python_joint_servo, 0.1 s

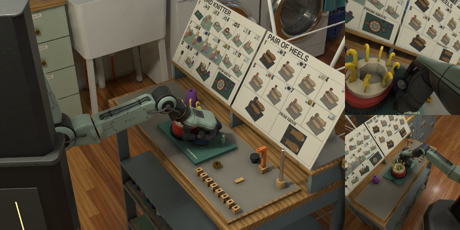R joints 71 4 98 3 -61 12, 298 -503 50, 18 -1 -98, 18 -98 4, 25, tips 22 24 129, 23 84 131, 8 52 88, -13 49 78. Torso joints 706. Base. Camera -1246 -459 1202, 83 3 -56, 0 -100 -5
arm.servo_j([1.232, 0.068, 1.703, 0.045, -1.066, 0.209])
arm.gripper.move(0.025)
arm.move_thumb(0.022, 0.024, 0.129)
arm.move_index(0.023, 0.084, 0.131)
arm.move_middle(0.008, 0.052, 0.088)
arm.move_ring(-0.013, 0.049, 0.078)
torso.move(0.706)
base.move(0.000, 0.000, 0.000)

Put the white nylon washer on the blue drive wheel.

arm.servo_j([1.232, 0.068, 1.707, 0.045, -1.069, 0.209])
arm.gripper.move(0.026)
arm.move_middle(0.008, 0.052, 0.089)
arm.move_ring(-0.013, 0.049, 0.079)
